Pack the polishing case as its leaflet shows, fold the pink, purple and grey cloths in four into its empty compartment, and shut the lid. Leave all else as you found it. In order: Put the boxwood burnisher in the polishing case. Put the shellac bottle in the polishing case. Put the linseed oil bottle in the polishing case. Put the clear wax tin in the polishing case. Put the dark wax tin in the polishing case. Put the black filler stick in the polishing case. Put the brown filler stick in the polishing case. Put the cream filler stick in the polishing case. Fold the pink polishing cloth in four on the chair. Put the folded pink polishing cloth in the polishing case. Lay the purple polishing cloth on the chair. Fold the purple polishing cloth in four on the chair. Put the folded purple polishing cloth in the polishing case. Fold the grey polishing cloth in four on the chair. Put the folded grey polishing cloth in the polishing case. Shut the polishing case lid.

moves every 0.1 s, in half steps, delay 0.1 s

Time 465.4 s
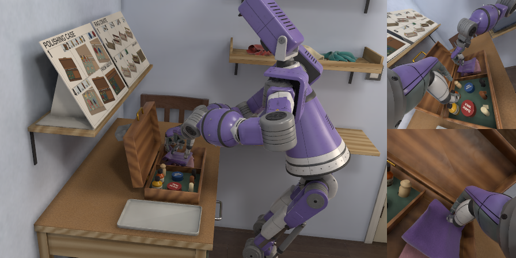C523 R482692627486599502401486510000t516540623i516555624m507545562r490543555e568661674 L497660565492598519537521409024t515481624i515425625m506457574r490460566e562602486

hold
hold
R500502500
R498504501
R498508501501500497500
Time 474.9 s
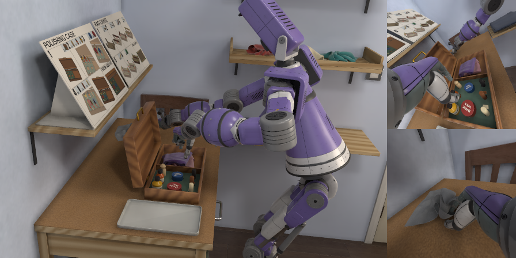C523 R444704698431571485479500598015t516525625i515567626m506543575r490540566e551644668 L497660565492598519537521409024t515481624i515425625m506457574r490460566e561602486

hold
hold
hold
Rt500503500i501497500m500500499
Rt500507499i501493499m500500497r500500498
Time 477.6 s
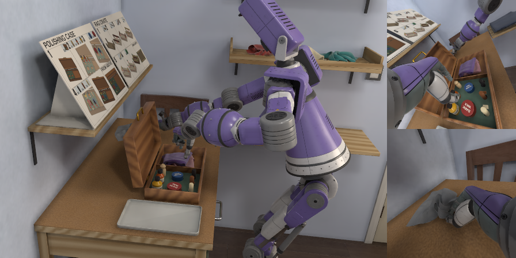C523 R443705698427567484477498597000t518539623i517554623m507543569r490540561e550643669 L497660565492598519537521409024t515481624i515425625m506457574r490460566e561602486

Rt500514495m500500497
Ri502487495m500500497r500501497
Rm500500497
Rt500515495m500500497r500501498
Rt500515494i503486494m500501498r500501499
Rr500501499
Rt500516494m500501499r500501499
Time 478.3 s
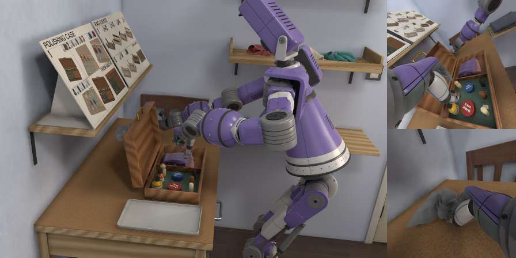C523 R443705698427567484477498597000t518539623i519554624m507544563r490542556e550643669 L497660565492598519537521409024t515481624i515425625m506457574r490460566e562602486

Rr500501499
hold
hold
Ri500485494
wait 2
Ri503485493
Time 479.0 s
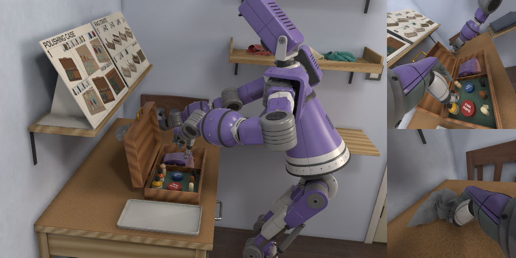C523 R443705698427567484477498597000t517539623i517553624m507545563r490543556e550642669 L497660565492598519537521409024t515481624i515425625m506457574r490460566e561602486

Rt500517493
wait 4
R502500496502498499500
R508494497503498498500
R514482500506496494500e544546529
R520470502509492492500
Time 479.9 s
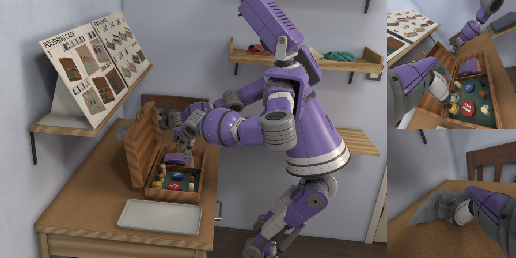C523 R444704698429568485476497597000t517539623i517554624m507545563r490543556e556649673 L497660565492598519537521409024t515481624i515425625m506457574r490460566e562602486

R526466500511490491500
R527468495514488492500
R527474495517488494500
R527474495520486494500
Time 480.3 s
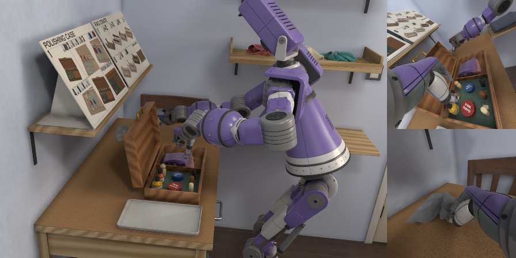C523 R450697697435574486468489594000t517539623i517554624m507545563r490543556e565655680 L497660565492598519537521409024t515481624i515425625m506457574r490460566e562602486

R527476495523486495500
R529476494523486495500
R529476494523486495500
R529474494523486495500
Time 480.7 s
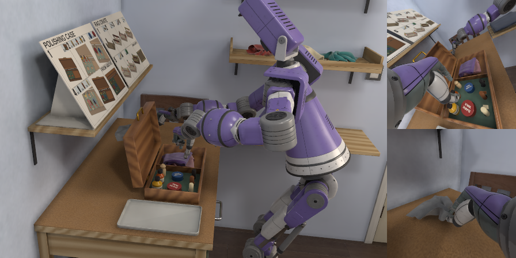C523 R457692696439579493458475587000t517539623i517554624m507545563r490543556e573658686 L497660565492598519537521409024t515481624i515425625m506457574r490460566e562602486

R531476493523486495500
R531476493523488495500t500514495i502486495
R529472494523488495500t500516494i502484494e525494532
R527472495523486495500i502484493
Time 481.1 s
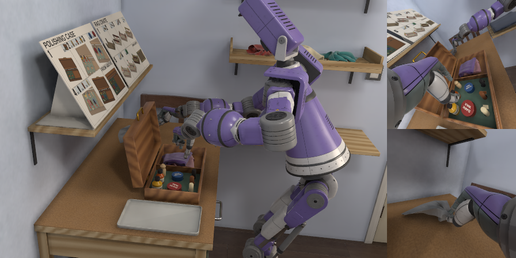C523 R464686695442582502449462577000t517539623i517554624m507545563r490543556e579658692 L497660565492598519537521409024t515481624i515425625m506457574r490460566e562602486

R526472493523486495500t500516494i502485494
R528470492524488497500t500514495i502487495
R530462491523490502500t500508498i501493498
R531456490522490505500
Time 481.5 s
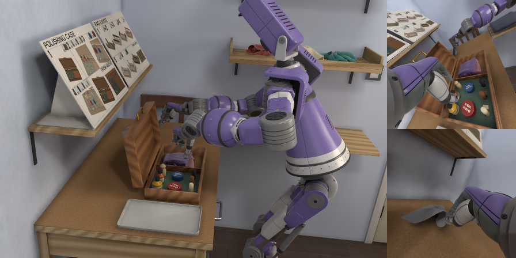C523 R470679693444582512441451564000t516539624i516553625m507545563r490543556e584657697 L497660565492598519537521409024t515481624i515425625m506457574r490460566e562602486

R529452489521492508500t500509497
R527450490521492508500t500511496i502490496
R526448489521492508500t500513495i502488495e519488523
R526448489522492510500t500511496i502490496e518486524
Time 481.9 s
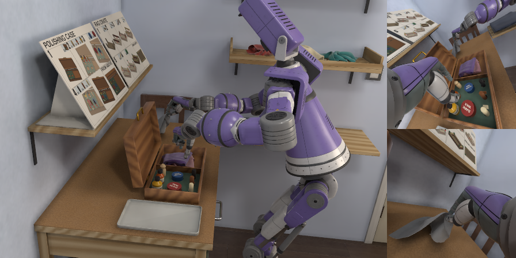C523 R476668691439576521440438551000t516539624i517553625m507545563r490543556e590656701 L497660565492598519537521409024t515481624i515425625m506457574r490460566e562602486

R524450490521492508500t500513495i502488495
R524454490519494507500t500511496i502490496
R516464492516496507500t500509497i502492497
R508480495509496504500
